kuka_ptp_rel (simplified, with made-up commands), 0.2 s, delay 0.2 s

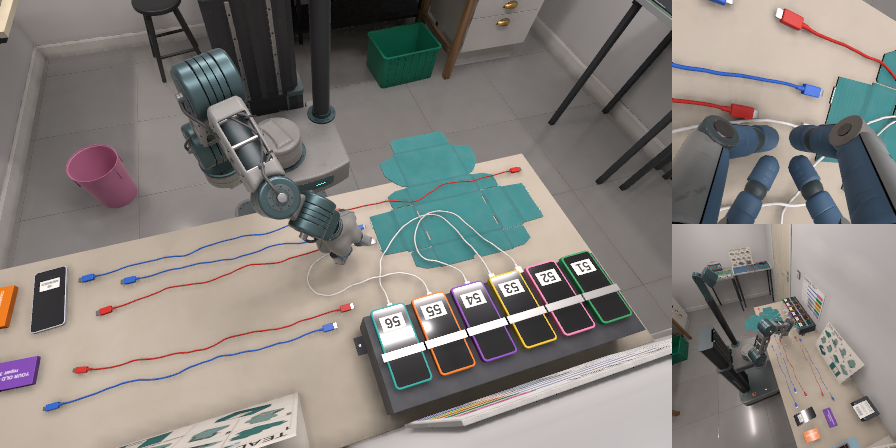R joints 67 -86 20 109 -37 47 -12, 403 104 883, -17 38 -91, 54 81 24, 20, tips 0 -20 157, 20 0 157, 0 20 157, -20 0 158. Torso joints 521. Base. Camera 779 -64 1668, -47 17 -86, 29 96 2

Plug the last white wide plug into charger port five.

PTP_REL {A1 2.51, A2 -0.18, A3 0.38, A4 2.92, A5 -2.09, A6 -7.36, A7 0.66}
GRIP(19.9)
